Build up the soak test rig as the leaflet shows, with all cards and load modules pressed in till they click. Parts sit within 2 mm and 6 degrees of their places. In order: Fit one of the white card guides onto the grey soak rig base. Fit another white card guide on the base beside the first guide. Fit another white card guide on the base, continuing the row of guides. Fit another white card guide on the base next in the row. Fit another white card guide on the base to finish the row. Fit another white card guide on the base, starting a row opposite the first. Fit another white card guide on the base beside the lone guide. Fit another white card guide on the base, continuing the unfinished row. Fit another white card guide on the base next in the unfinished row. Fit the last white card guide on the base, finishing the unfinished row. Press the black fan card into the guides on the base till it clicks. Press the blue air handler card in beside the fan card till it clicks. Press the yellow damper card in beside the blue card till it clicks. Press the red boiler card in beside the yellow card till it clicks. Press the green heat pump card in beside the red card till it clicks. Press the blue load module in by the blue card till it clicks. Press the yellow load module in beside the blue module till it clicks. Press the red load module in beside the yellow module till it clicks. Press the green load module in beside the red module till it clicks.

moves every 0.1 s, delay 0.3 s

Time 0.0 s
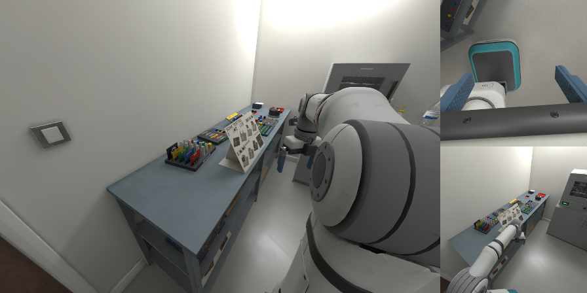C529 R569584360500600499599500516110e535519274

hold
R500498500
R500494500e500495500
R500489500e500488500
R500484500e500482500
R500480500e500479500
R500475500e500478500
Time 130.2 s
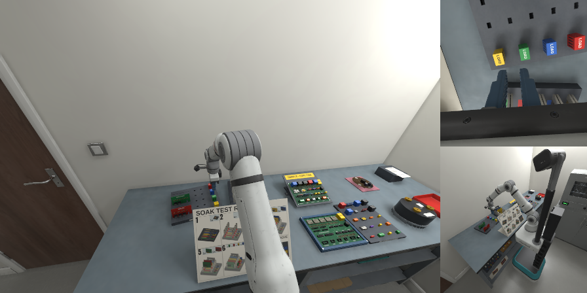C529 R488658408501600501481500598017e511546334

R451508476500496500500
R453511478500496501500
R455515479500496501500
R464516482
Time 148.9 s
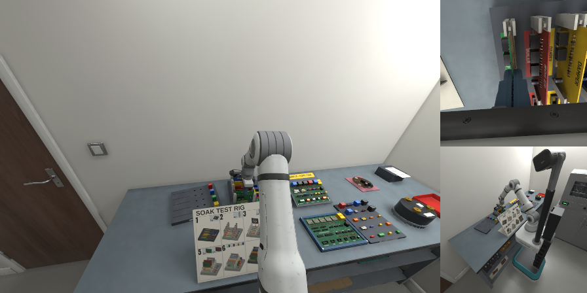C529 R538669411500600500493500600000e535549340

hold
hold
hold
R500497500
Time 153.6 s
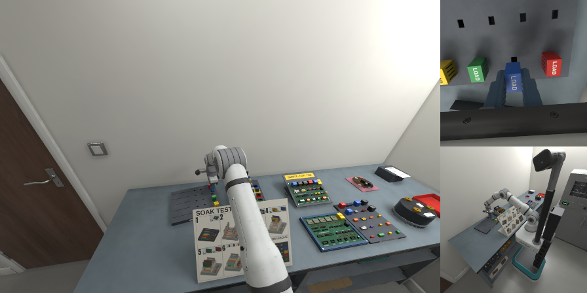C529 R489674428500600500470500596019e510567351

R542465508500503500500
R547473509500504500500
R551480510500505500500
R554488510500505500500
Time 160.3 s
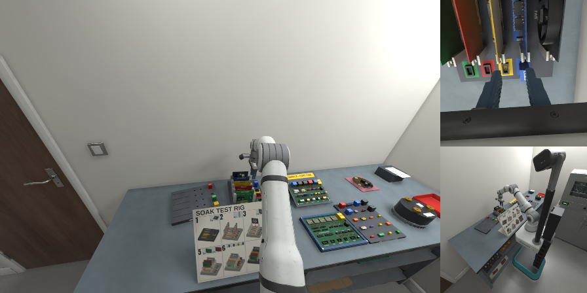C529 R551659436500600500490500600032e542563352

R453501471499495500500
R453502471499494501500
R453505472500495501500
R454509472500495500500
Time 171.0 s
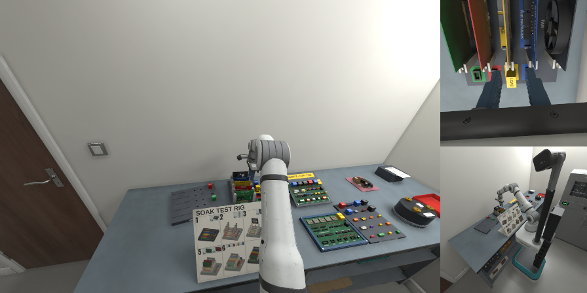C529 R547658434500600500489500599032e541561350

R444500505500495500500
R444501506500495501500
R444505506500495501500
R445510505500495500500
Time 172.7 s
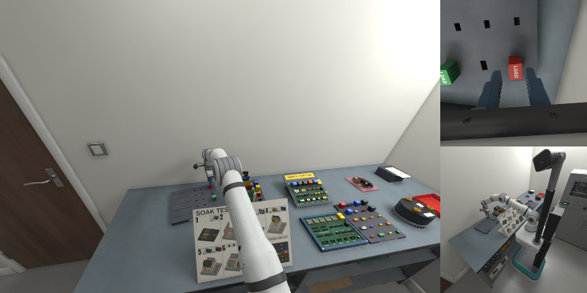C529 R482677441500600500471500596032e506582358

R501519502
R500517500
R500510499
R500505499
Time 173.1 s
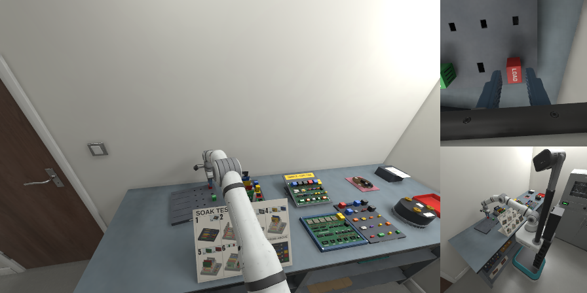C529 R483682441500600500471500596032e506585359

hold
hold
R500500500501499500468
hold
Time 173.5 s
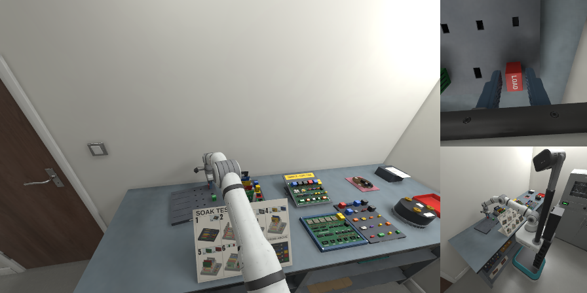C529 R483686441500600500471500596032e506587360

R500499500500500500500
hold
hold
hold
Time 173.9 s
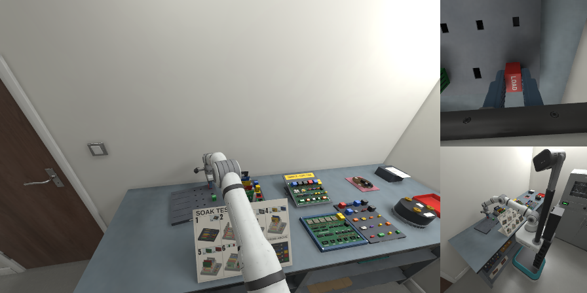C529 R483686441500600500470500595020e506587360

R500497499
R501486499
R503473499
R511461497
R521455495500501500500
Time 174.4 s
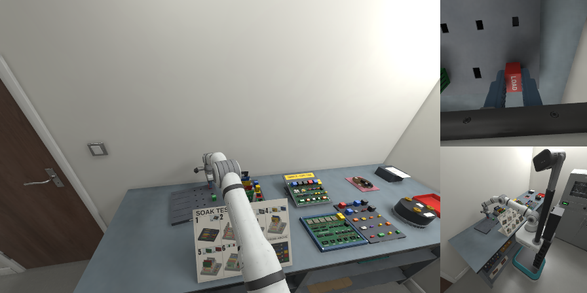C529 R483685441500600500470500595019e506586360

R533457492500502500500
R541463490500503500500
R547469489500504500500
R550474488499505500500
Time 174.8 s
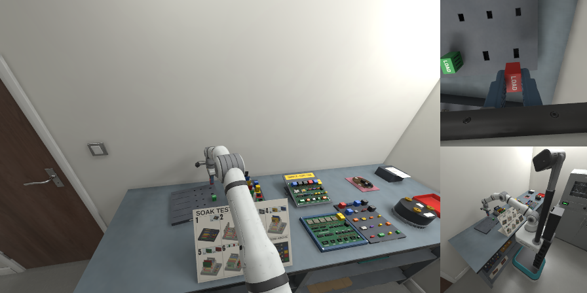C529 R487671440500600500471500596019e509577357

R552479488499505500500
R553483488500504500500
R554487487500505499500
R555489486500505499500
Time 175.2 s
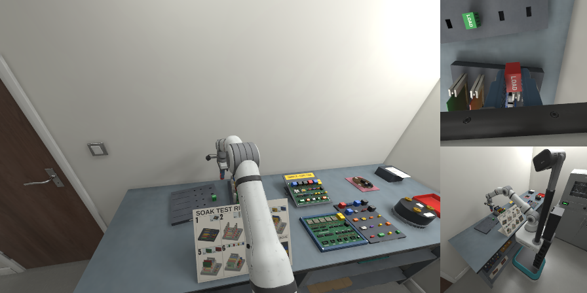C529 R506658436500600501476499597019e520563351

R555492487500505500500
R555495487500505500500
R554501487499505500500
R551509488500504499500
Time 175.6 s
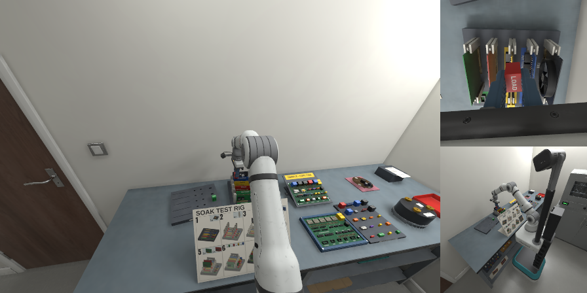C529 R528652431500600501483499599019e531554345

R545524490500503499500
R537537491500503499500
R526545494
R516546497500501500500
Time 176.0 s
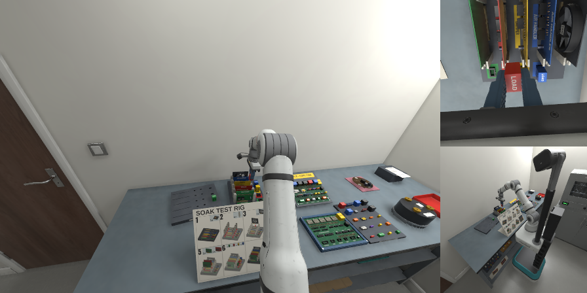C529 R553653425500600501490499600019e543552343

R508537498
R503525499
R501512500
hold
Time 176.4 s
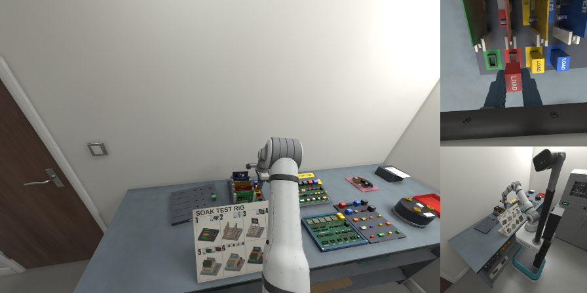C529 R563669423500600500492500600019e548558347

hold
hold
R499503499
R499507499
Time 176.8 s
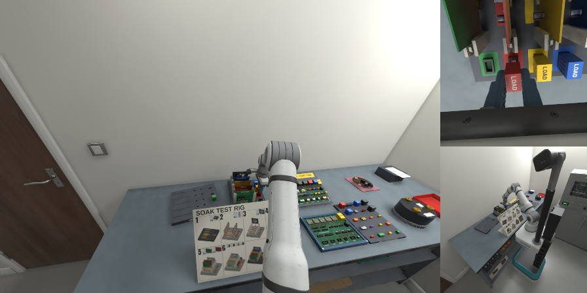C529 R564676422500600500493500600019e549562349

R500509500499501500500
R500509500
R500509500500500500500
R500510499
R500513499
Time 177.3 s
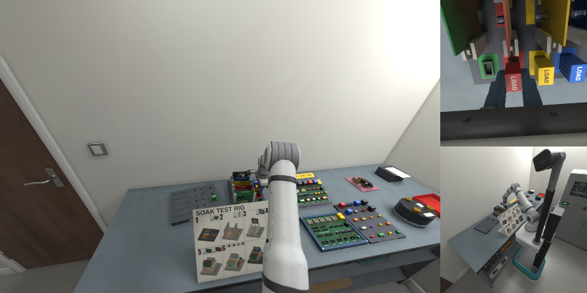C529 R563679422500600500493500600019e549563350

R500517499
R500519499
R500522499
hold
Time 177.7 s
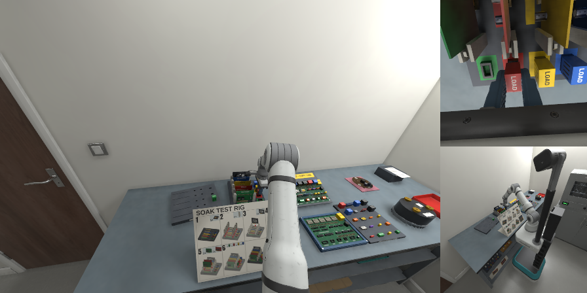C529 R564680423500600500493500600019e549564352

R500518499
hold
hold
R500508499
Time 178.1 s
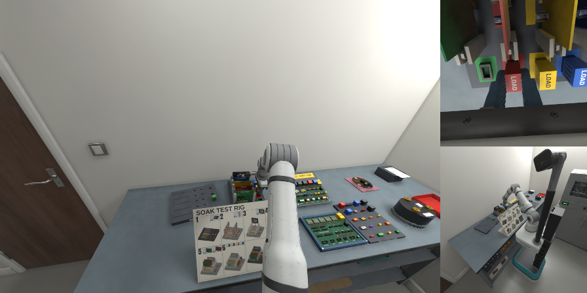C529 R564681424500600500493500600019e550565353

R500500499
R500498499
hold
hold
R500499499
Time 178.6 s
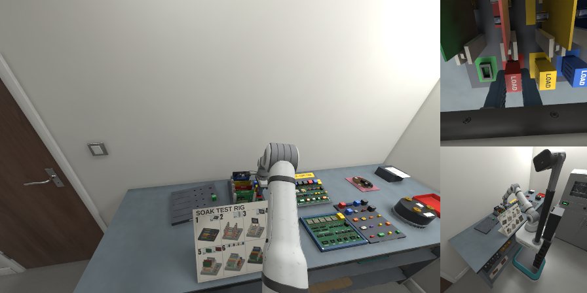C529 R563681422500600500493500600019e549564351

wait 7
R500499500500500500513
hold
hold
hold
hold
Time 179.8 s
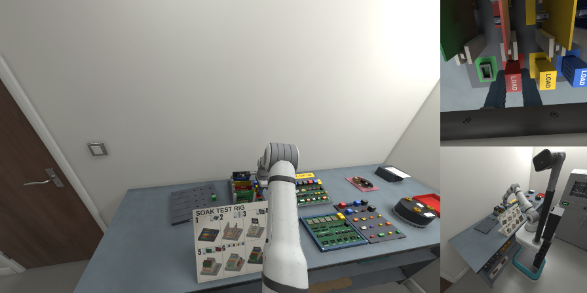C529 R563681422500600500493500600019e549564351

hold
R500497499
R500484499
R497469499
R487459498500499500500
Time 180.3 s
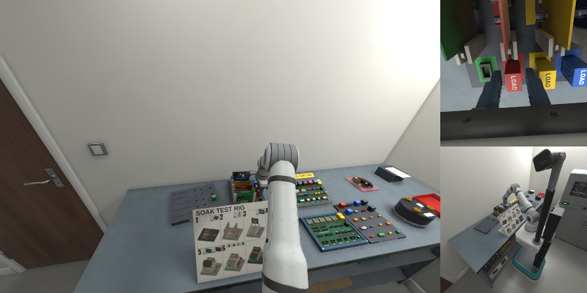C529 R563681423500600500493500600032e549564351

R474459497500498500500
R461468496500497500500
R452479495499496500500
R446490494499495500500
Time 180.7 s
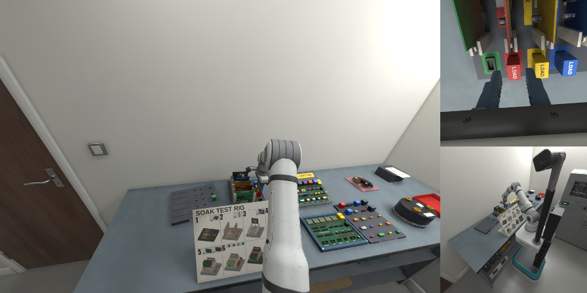C529 R561670422500600500493500600032e547558347

R444497494500494500500
R444500494500494501500
R444501495500495501500
R444503495500495500500
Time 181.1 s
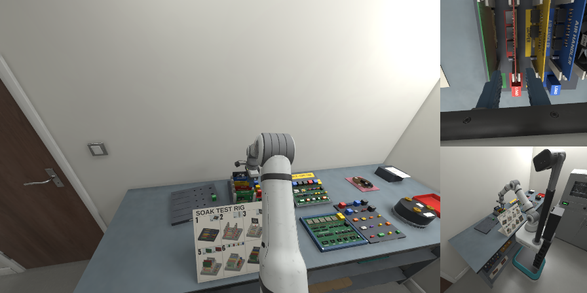C529 R543660420500600500487500599032e537551342

R445507494500494500500
R446512494500494501500
R448517495500495501500
R453524496500496500500
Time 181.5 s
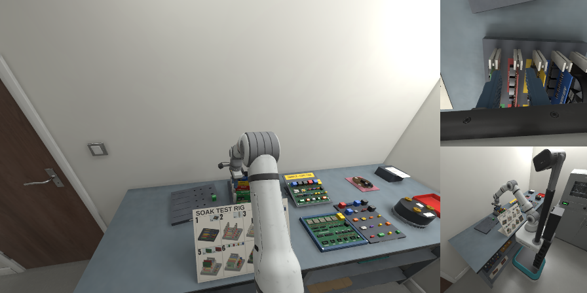C529 R516661418501600500478500598032e523550341

R461529496500497500500
R476527497
R489521499
R497511500
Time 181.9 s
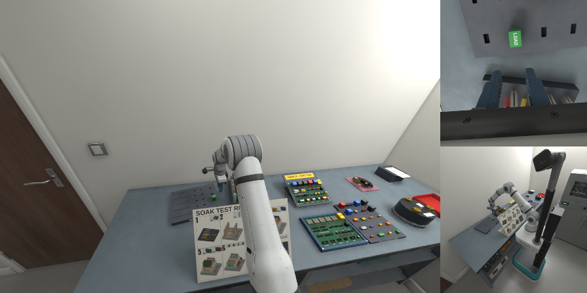C529 R498668416500600500472500596032e515554343

R499503500
hold
hold
R500508499500499500500
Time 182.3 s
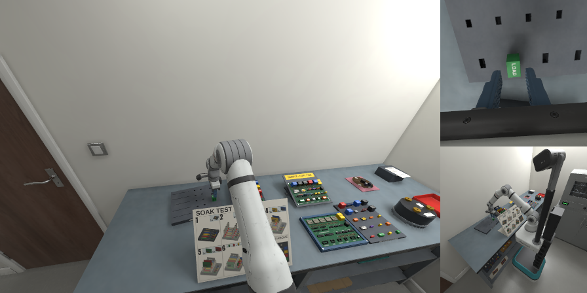C529 R491677415500600500471500596032e510559346

R500516499
R500519499
R500516500
R500512499
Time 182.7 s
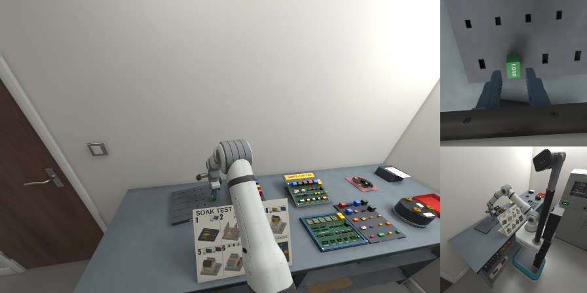C529 R491678415500600500470500595032e510559346

R500506500
R500502500
hold
R500500500500500500468
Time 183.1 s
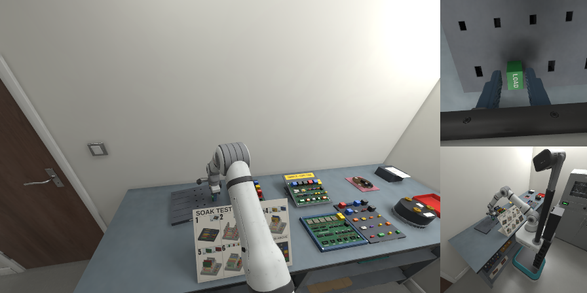C529 R491685414500600500470500595032e510563349

hold
hold
hold
hold
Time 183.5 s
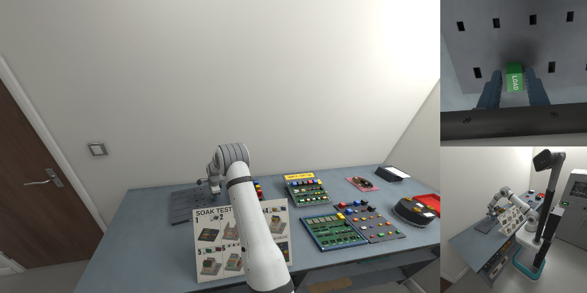C529 R491686415500600500470500595022e510564349

hold
R500493499
R500482499
R503469499
R508457499
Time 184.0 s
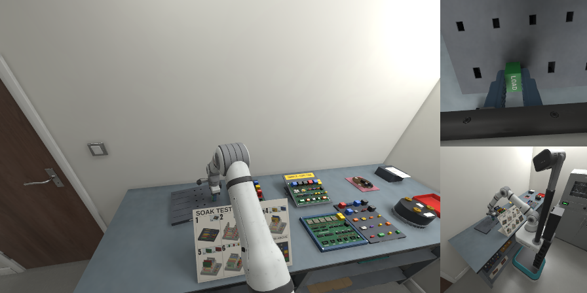C529 R491685414500600500470500595019e510563348

R517452499500501500500
R526453499500502500500
R534459498500503500500
R540465498500504500500
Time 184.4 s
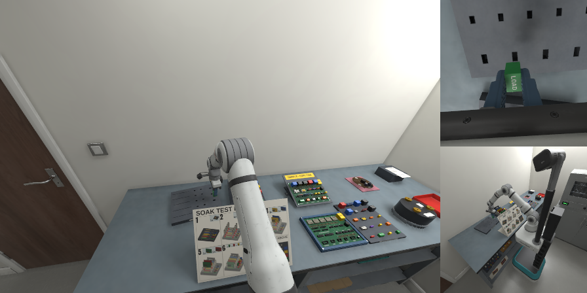C529 R493672414500600500470500595019e512557344

R546472499500504500500
R551479498499505500500
R553487498500505499500
R554494498500505499500
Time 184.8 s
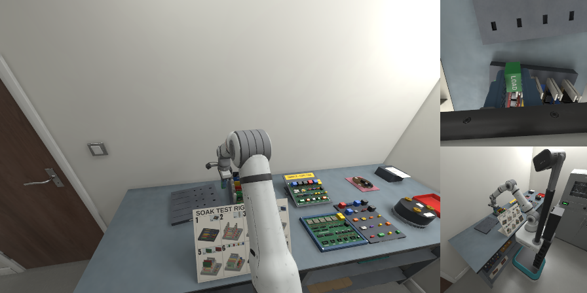C529 R508655414500600501474499597019e520547337

R554497498500506500500
R555499498500506500500
R554503498500505499500
R552508498500505499500
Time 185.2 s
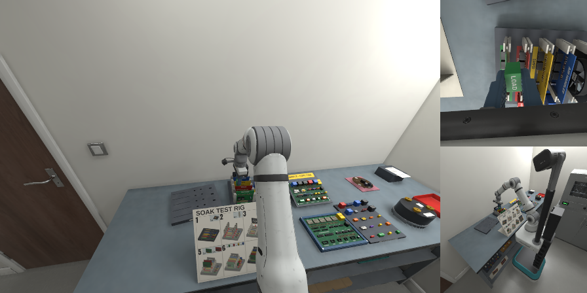C529 R533650413500600500483500599019e533543334

R547518498500504500500
R540530499500504500500
R530541499
R520546500500502499500
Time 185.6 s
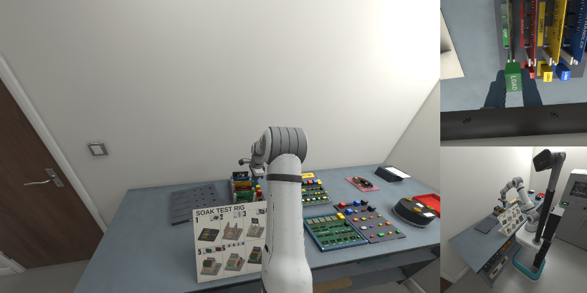C529 R552653413500600500489500599019e540543334

R512541500
R506531499
R502518499
hold
